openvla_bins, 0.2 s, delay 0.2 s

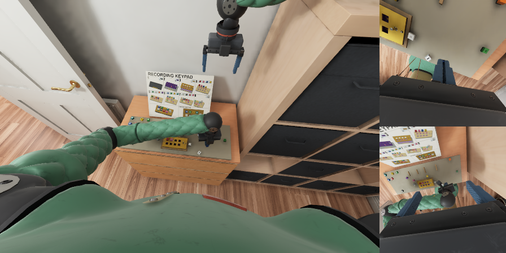R 118 -229 556, 0 55 84, 100 8 -5, 110. L 99 93 785, 0 54 84, 100 -7 4, 4. Camera 803, 0 -54 -84

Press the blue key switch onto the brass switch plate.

128 128 128 128 128 128 255 88 120 136 128 134 138 0
